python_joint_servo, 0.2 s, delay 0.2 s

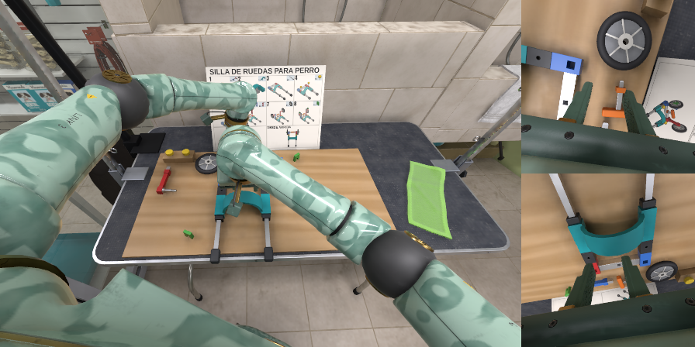R joints 60 -19 -71 73 69 -115 90, 428 189 142, 30 14 -94, -43 90 -1, 38. L joints 89 29 -109 57 115 -94 -7, 575 322 92, -9 24 -97, 91 41 2, 44. Torso joints 348. Base. Head 22 50. Camera 134 29 599, 59 24 -77, 38 -93 0
right.servo_j([1.044, -0.329, -1.244, 1.279, 1.196, -2.004, 1.567])
right.gripper.move(0.038)
left.servo_j([1.554, 0.511, -1.903, 0.999, 2.011, -1.643, -0.114])
left.gripper.move(0.044)
torso.move(0.348)
base.move(0.000, 0.000, 0.000)
head.move(0.385, 0.876)

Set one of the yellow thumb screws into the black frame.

right.servo_j([1.059, -0.309, -1.297, 1.310, 1.221, -2.025, 1.374])
left.servo_j([1.564, 0.547, -1.915, 1.011, 2.018, -1.620, 0.097])
head.move(0.382, 0.876)
